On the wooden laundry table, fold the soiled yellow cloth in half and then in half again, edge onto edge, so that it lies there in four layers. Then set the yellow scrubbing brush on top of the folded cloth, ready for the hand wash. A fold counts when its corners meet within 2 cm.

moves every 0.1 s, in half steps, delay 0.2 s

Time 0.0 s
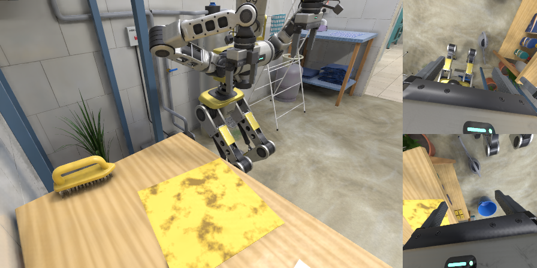C533 R531570426500600500575500566110e464535444 L593551464500600500425500434110e624509527

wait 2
R500492500e500492500 L500492500e500492500
R500476500e500476500 L500476500e500476500
R500460500e500462500 L500460500e500462500
R500452500e501454502 L500450500e497456500
R500450500e501452502 L500450500e497458500
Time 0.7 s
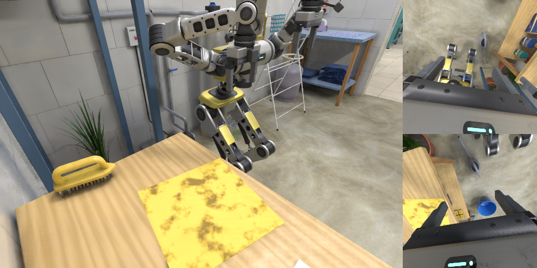C533 R531566426500600500575500566110e464530444 L593547464500600500425500434110e624505527

R500454500e501456502 L500456500e499458498
R500458500e500458500 L500460500e500458500
R500458500e500458500 L500458500e500458500
R500460500e500460500 L500460500e500458500
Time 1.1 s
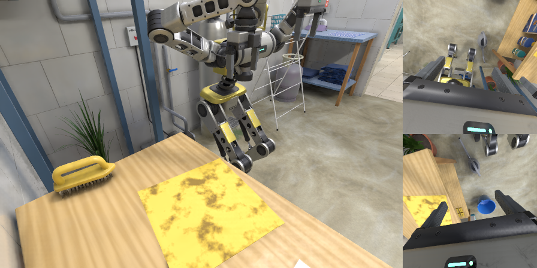C533 R531556426500600500575500566110e464520445 L593536464500600500425500434110e623495527

R500464500e499462498 L500464500e503460500
R500474500e498468497 L500472500e506462501
R500488500 Le503478500
hold
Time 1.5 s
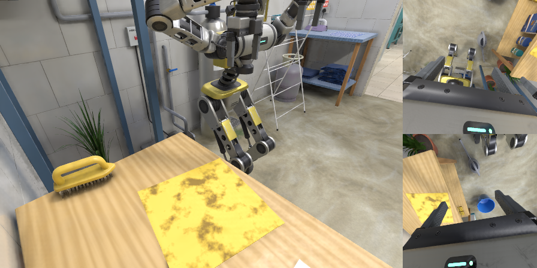C533 R531547426500600500575500566110e464511444 L593528464500600500425500434110e624486527

hold
hold
hold
hold
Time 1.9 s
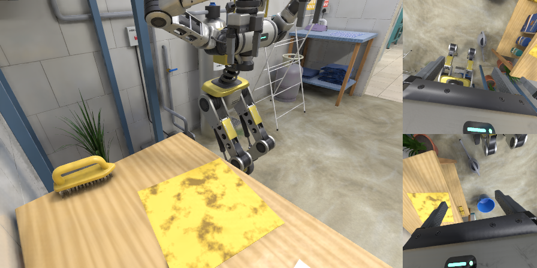C533 R531546426500600500575500566110e464511444 L593527464500600500425500434110e624486527

R499500498500502500500
R499500496500506500500
R497500492500512497500
R496502488502518496500
R492502483501524494500
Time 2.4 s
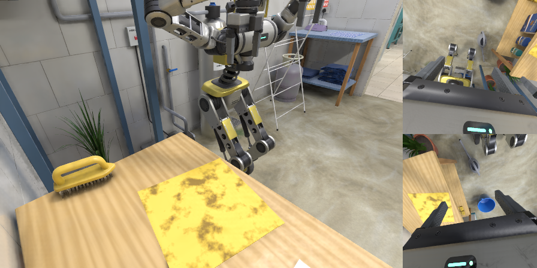C533 R530547425500600500577500564110e463511444 L593527464500600500425500434110e624486527

R491504479502532493500e488512504
R489506476504538492500e488512504
R486508473504544492500e487518503
R484510467505550493500e487520503
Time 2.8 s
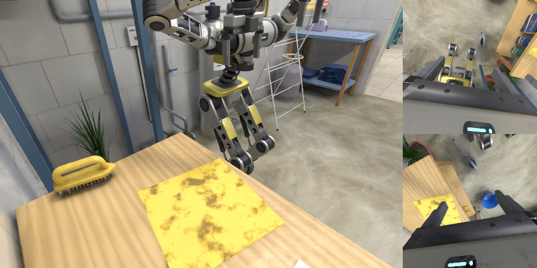C533 R529547421505600501588495546110e461514445 L593527464500600500425500434110e624486527

R483512465507556492500e488522501
R482516464508560491500e486528501
R481520459511562491500
R479526458513566490500
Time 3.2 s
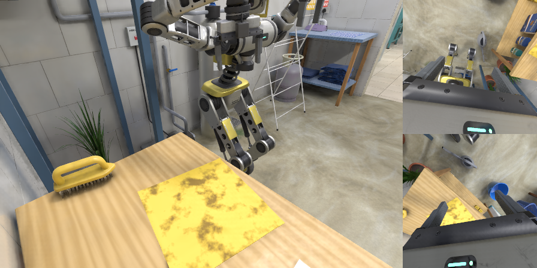C533 R525550414512599503599488508110e458520445 L593527464500600500425500434110e624486527

R479530458514572492500e489538496
R481534456518574494500e492536493
R483540455521576494500e495538491
R485546456522578496500e499540488
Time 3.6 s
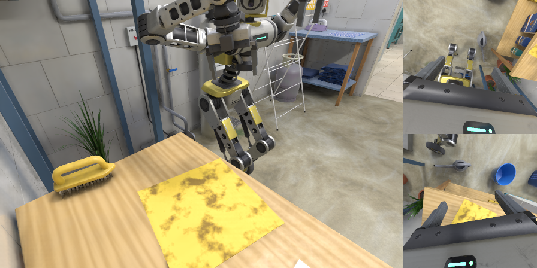C533 R521556405521598504588483456110e456528444 L593527464500600500425500434110e624486527

R488550459524578499500e501536489
R491554459526578500500e505536486
R494558459525578503500e508540481
R499558460525578506500e514536479
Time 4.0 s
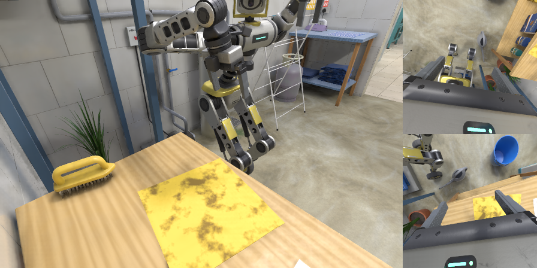C533 R518566395527596508548494412110e456536441 L593527464500600500425500434110e624486527

R503560462525580509500e517530476
R504562463526578510500e520528477
R506560465525576513500e524528476
R507558467521576517500e526520475 Le503498500
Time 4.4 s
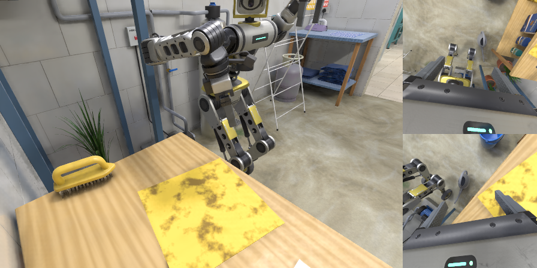C533 R518579386528596510489513401110e460543436 L593527464500600500425500434110e624486527

R510554467518576519500e526514475
R510548464514578522500e532508473 Le502502499
R508546465513574523500e532504473
R503536465509572524500e531500475
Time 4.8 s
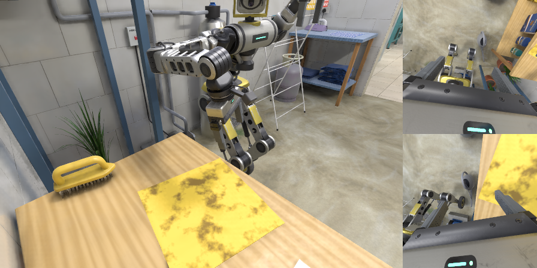C533 R520592379522597511436523427110e467547430 L593527464500600500425500434110e624485527

R500530464504570525500e533494477 Le500502500
R498522461499568524500e531490478
R495514461493566523500e531486481 Le500502500
R492506461492564522500e532482483 Le499502498
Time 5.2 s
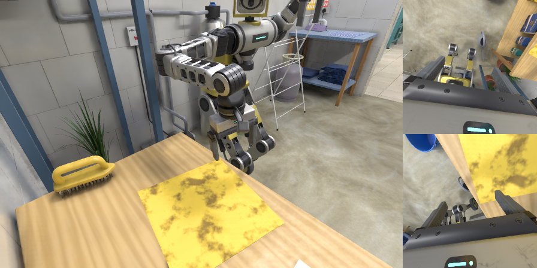C533 R520599371509599508405511472110e474546425 L593527464500600500425500434110e624486527

R492498463490562520500e532482485
R494494467488558517500e530478487
R498490471488556514500e529478488
R499484476487552510500e524472491
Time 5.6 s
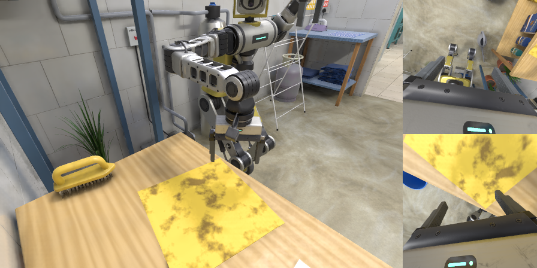C533 R519600363495600500402495519110e481542421 L593527464500600500425500434110e624486527

R500482477486548508500e522472493
R500478480488546507500e522478493
R498478481488542504500e519476495
R496478482488538504500e518476496 L500500500
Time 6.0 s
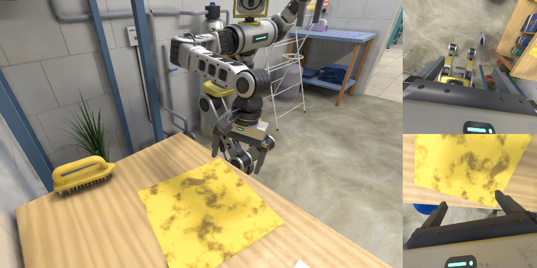C533 R518596357486599494417492556110e486536420 L593527464500600500425500434110e624486527

R496478482488534504500e516482498
R495480484490530503500e513482500
R495482487490526503500e511480501
R494482489491522502500
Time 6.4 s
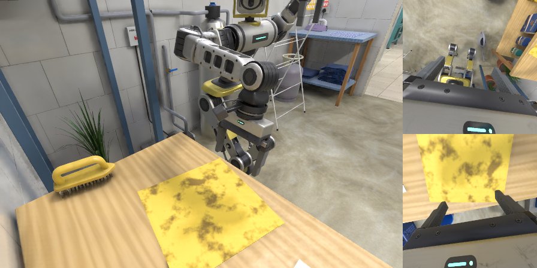C533 R518592353481598490437495577110e490532419 L593527464500600500425500434110e624486527

R497486492493516501500
R495490494496510501500
R498494497498506501500
hold
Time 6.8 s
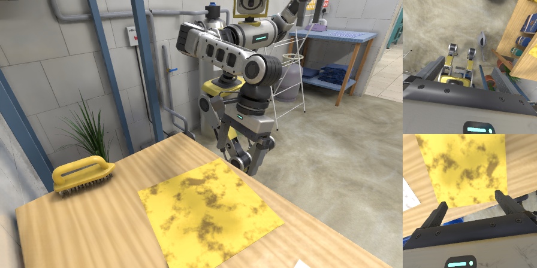C533 R517588351478597487449500586110e491530419 L593527464500600500425500434110e624486527

hold
hold
R500528500
R499556498e496532495
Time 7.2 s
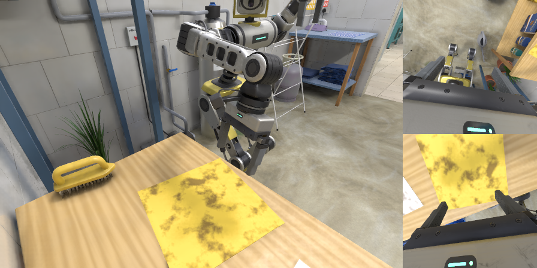C533 R516588351477597488451500587110e491529419 L593527464500600500425500434110e624486527

R498576497e498542494
R499586496
R500582497
R502572499
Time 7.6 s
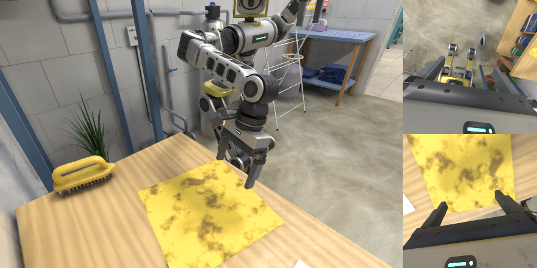C533 R516603350477597488451499587110e492537418 L593527464500600500425500434110e624486527

R500554500
R500536500
R501518502
R502506499
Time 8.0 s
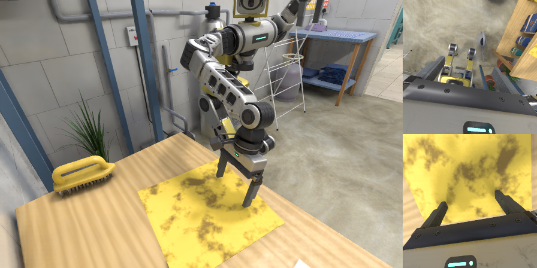C533 R516615350477597488451499587110e494542417 L593527464500600500425500434110e624486527

R500502500
R500502500500500500500
hold
hold
R500504500
R500506500
R500508500
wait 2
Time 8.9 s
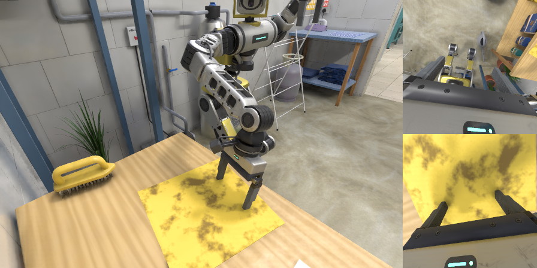C533 R516616350478597487451500587110e494542417 L593527464500600500425500434110e624486527

R502506519500496500500
R503504536500490500500
R502504552500484500500
R504504560500482500500
R505504562500482500500
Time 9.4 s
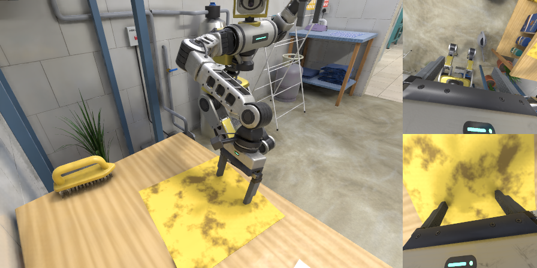C533 R517616356478597485445500583110e487541419 L593527464500600500425500434110e624486527

R503504556500484500500
R502504544502488499500
R501504530502492499500
R501504517
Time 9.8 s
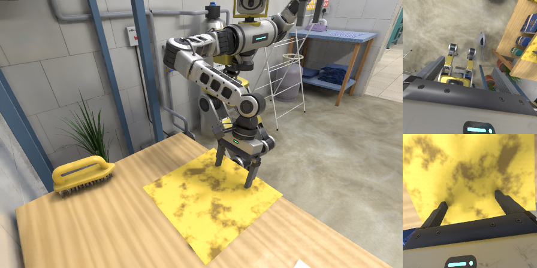C533 R518616368480597483435500576110e478541423 L593527464500600500425500434110e624486527

R499500506500498500495
R502480499
R507456492502500499490
R527450476503500495464
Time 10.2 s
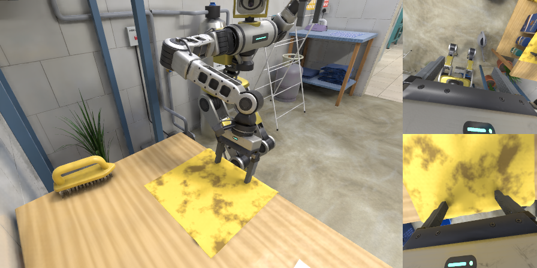C533 R518615370481597483433500575105e476541424 L593527464500600500425500434110e624486527

R548458457507500492460
R561468445510500490472
R564476442511500489479
R562484443510500490500
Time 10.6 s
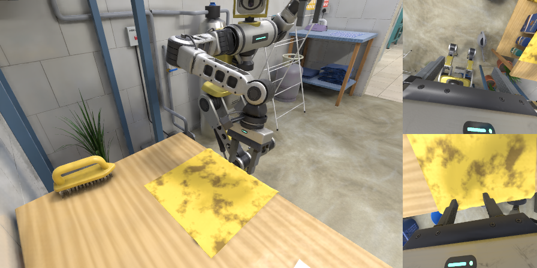C533 R527605362486598488433500575042e486538420 L593527464500600500425500434110e624486527

R558492447508500491500
R547496456505500491500
R535498467502500493500
R516500482
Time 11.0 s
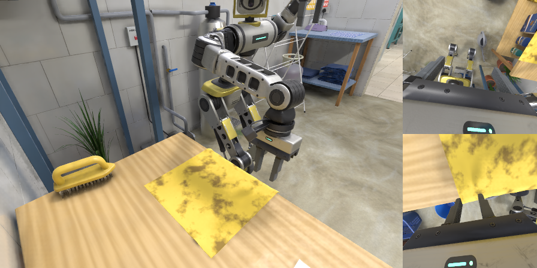C533 R540603351493600495433499574038e506539415 L593527464500600500425500434110e624486527

R503500495500500500500
hold
hold
R502522499
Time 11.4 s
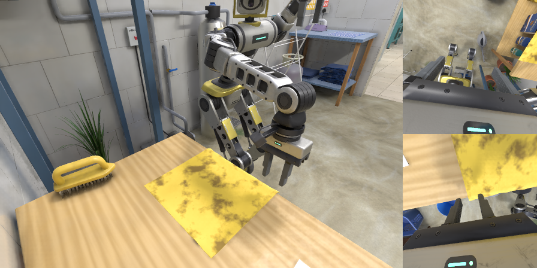C533 R542603348495600496433500574038e512541414 L593527464500600500425500434110e624486527

R503542500502500499500
R503552500
R503550500500500497500
R503542500
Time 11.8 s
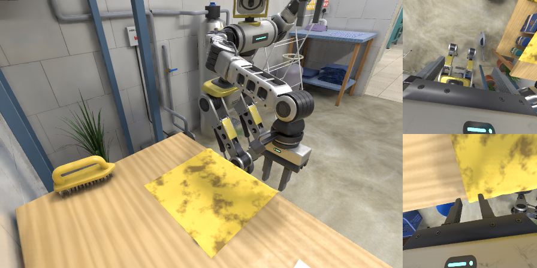C533 R543610348495600496433500574038e513544414 L593527464500600500425500434110e624486527

R498532501
R497518505
R492504509500500500488
R489504511
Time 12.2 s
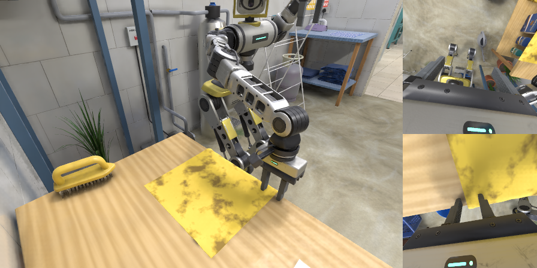C533 R543616349496600496433500574038e513547414 L593527464500600500425500434110e624486527

R489504511500500500477
R490504510
R489502509500500500494
R491502507501500502494
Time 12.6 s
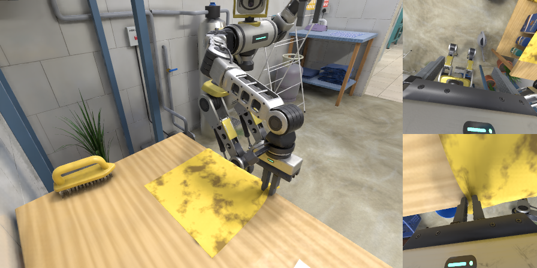C533 R541616351497600496433501574013e508546414 L593527464500600500425500434110e624486527

R495500504
hold
hold
hold
R492478506493500495500
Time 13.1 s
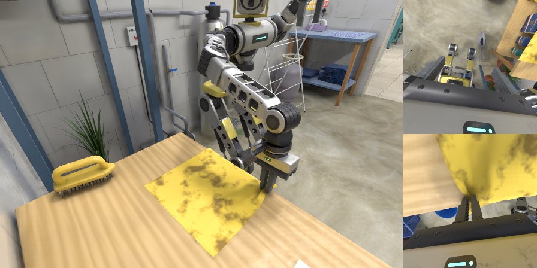C533 R540616352496600497433500574008e506546414 L593527464500600500425500434110e624486527

R487458513490500490500
R479450519483500485500
R479452522478500479500
R477456526475500474500
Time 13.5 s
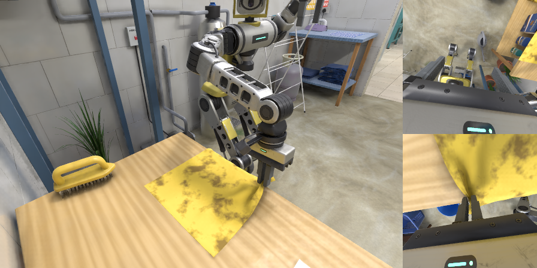C533 R537609355502599489433510574008e493541417 L593527464500600500425500434110e624486527

R475460530473500475500
R468464537473500475500
R462468545474498477500
R452474553481498482500
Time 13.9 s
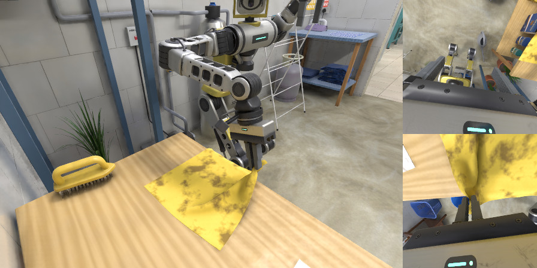C533 R531600361520593469438537569008e468543429 L593527464500600500425500434110e624486527

R444482562489498489500
R439494565
R438506567e452532575
R441524564505498503500e462532571
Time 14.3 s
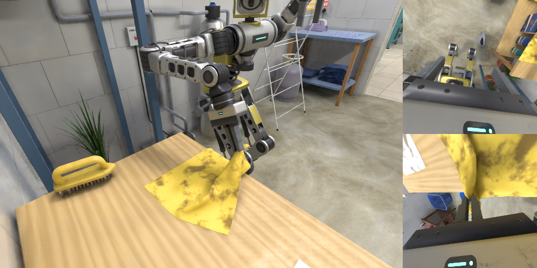C533 R519596374529586459441550564008e451549447 L593527464500600500425500434110e624486527

R444540562507498505500
R452556553508500507500
R461564544508500507500
R471560531507500505500
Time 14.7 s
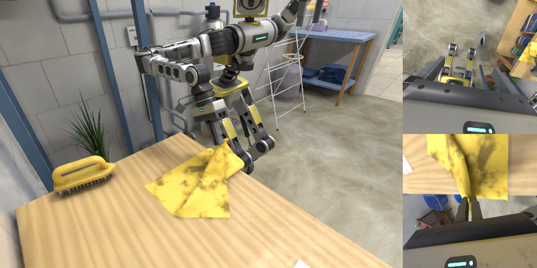C533 R507604387527589462440546565008e444554461 L593527464500600500425500434110e624486527

R481546518
R492524509
R497508502501500502500
hold
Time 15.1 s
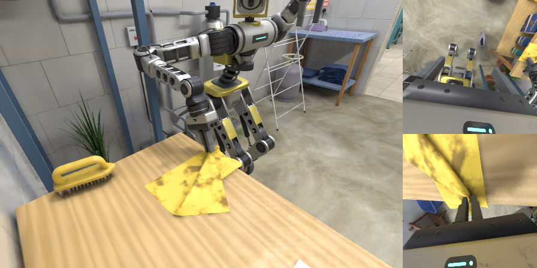C533 R503614392525590465439543566008e442553466 L593527464500600500425500434110e624486527

hold
hold
R500500500500500500507
hold
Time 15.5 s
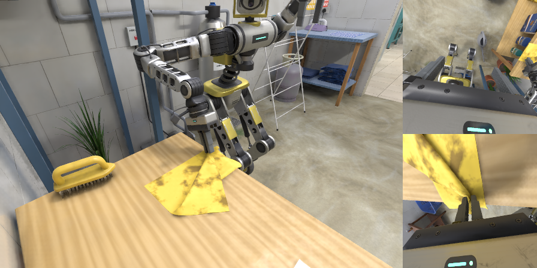C533 R503614392525591465438542567008e443553465 L593527464500600500425500434110e624486527

hold
hold
R495496507e499508508
R482484519e492512532
R476464524500498500503
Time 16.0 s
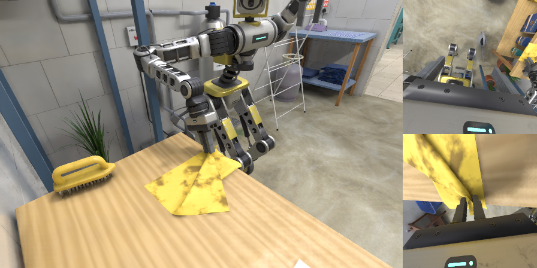C533 R502614392525591465438542567015e442554466 L593527464500600500425500434110e624486527

R485438507500492503500
R500434480503486508506
R510458451504476512500
R514482433504468515506
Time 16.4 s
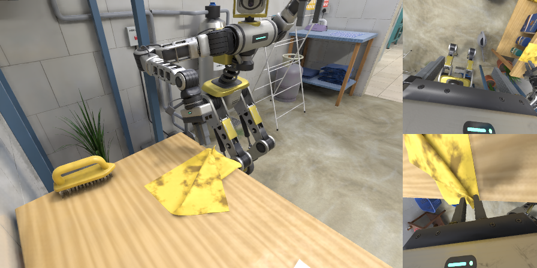C533 R499604394524591466435541564024e442553468 L593527464500600500425500434110e624486527

R517494428504466518500
R517496428504466518505
R516498429504468518500
R516500429504468518500
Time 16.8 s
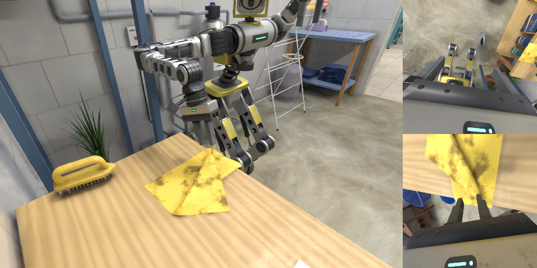C533 R502600380520595475418530548035e449548450 L593527464500600500425500434110e624486527

R516502429504466518500
R514504428504466518500
R514506428504466518500
R513508429504468518503
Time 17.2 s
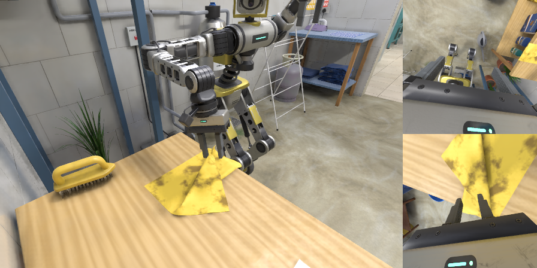C533 R506600365513598483405518526035e462544434 L593527464500600500425500434110e624486527

R511510430502468516500e588486444
R511510436501470514500
R509504447501476512500
R503504465502484509500
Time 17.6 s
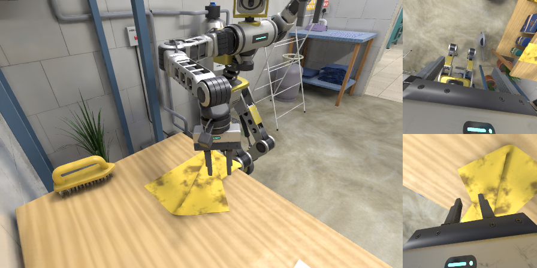C533 R509602349505599488400505501038e481542421 L593527464500600500425500434110e624486527

R499502483
hold
hold
hold
